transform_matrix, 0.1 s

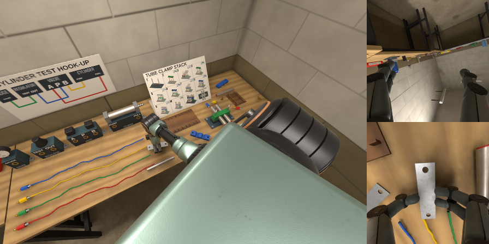R 492 -256 13, 0 0 -100, -84 55 0, 26, tips 0 -23 129, 12 19 131, -12 19 131. L 303 502 133, 63 72 -29, -65 69 30, 126, tips 0 75 145, 12 -74 147, -12 -74 147. Base. Head -47 54. Camera 102 -53 824, 40 -43 -81, -73 -68 0
right matrix: -0.549 -0.836 0.004 0.492 -0.836 0.549 -0.002 -0.256 -0.001 -0.004 -1.000 0.013; gripper: 0.026; thumb: 0.000 -0.023 0.129; index: 0.012 0.019 0.131; middle: -0.012 0.019 0.131
left matrix: -0.419 -0.654 0.630 0.303 -0.003 0.695 0.719 0.502 -0.908 0.300 -0.293 0.133; gripper: 0.126; thumb: 0.000 0.075 0.145; index: 0.012 -0.074 0.147; middle: -0.012 -0.074 0.147
base: 0.000 0.000 0.000
head: -0.824 0.943

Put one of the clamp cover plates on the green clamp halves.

right matrix: -0.646 -0.760 0.067 0.492 -0.763 0.645 -0.040 -0.277 -0.013 -0.077 -0.997 0.048; gripper: 0.011; thumb: 0.000 -0.020 0.128; index: 0.012 0.015 0.130; middle: -0.012 0.015 0.130
left matrix: -0.418 -0.654 0.630 0.303 -0.002 0.695 0.719 0.502 -0.908 0.300 -0.292 0.133
